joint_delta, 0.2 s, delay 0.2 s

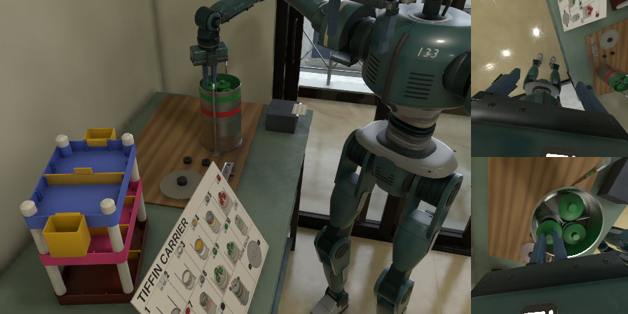R joints 44 108 -52 108 -84 82 -62, 291 -543 264, -4 -7 -100, -92 39 1, 14. L joints 153 10 -111 77 -29 100 -120, 352 16 586, 0 0 -100, 0 -100 0, 110. Torso joints 499. Base. Camera 1080 488 916, -53 -61 -60, -75 66 -1

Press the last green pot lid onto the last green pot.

R474480505524438505549486 B500500500
